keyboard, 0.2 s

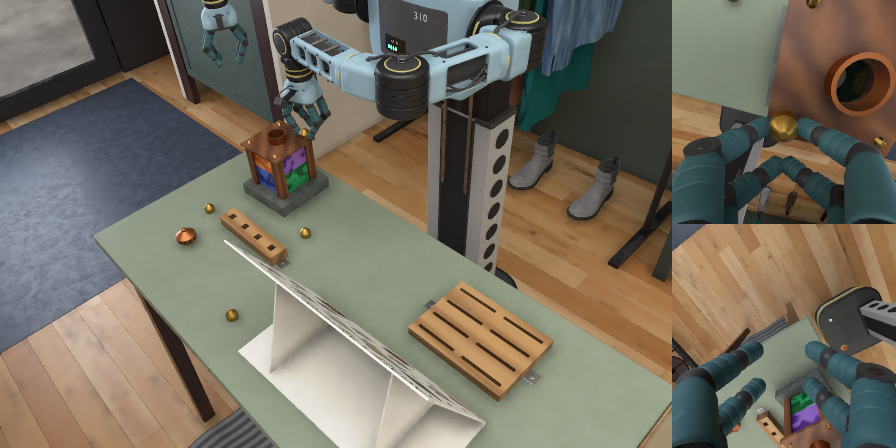R -332 645 1351, 0 100 0, 98 0 20, 34, tips 18 -25 132, 19 26 131, -19 25 131, -19 -25 131. L -133 730 1130, 1 100 1, -84 0 54, 18, tips 19 17 131, 19 -17 131, -19 -7 127, -19 5 127. Base. Camera 895, -6 67 74, 100 10 0

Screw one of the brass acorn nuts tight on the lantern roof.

R> x1 L> d4 s7 e25 x15
